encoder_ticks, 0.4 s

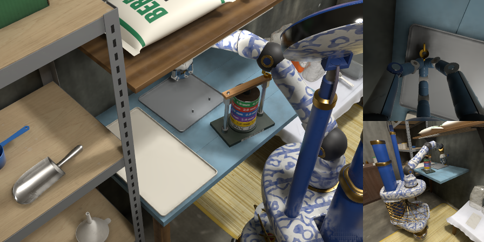R joints -28 47 28 56 -31 74 -140, 549 395 800, 21 -2 -98, -95 -24 -20, 0, tips 0 -7 146, 8 5 146, -5 3 145. Torso joints 297. Base. Camera -827 715 2091, 65 -16 -74, -23 -97 0
1731,2585,2370,2688,1700,2888,451,0,0,-7,146,8,5,146,-5,3,145,297,0,0,2048

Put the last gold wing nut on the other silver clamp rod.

1728,2582,2371,2670,1702,2907,445,3,0,6,137,-9,-7,133,10,-5,134,297,0,0,2048
